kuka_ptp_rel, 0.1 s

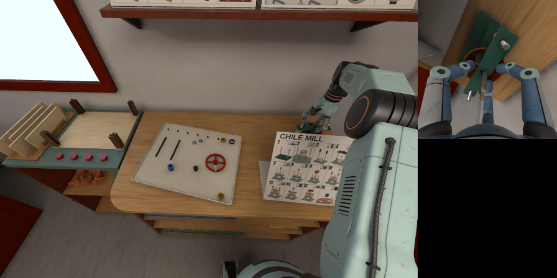R joints 22 51 53 2 73 -26, 604 -240 150, -3 1 -100, 100 7 -3, 40, tips 0 -33 146, 21 15 144, -20 15 144. Torso joints 304. Base. Camera 46 214 701, 63 3 -77, 5 -100 0

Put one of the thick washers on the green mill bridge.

GRIP(47.7)
SET_index({index_x 2.2, index_y 0.5, index_z 0.1})
SET_middle({middle_x -2.2, middle_y 0.5, middle_z 0.1})
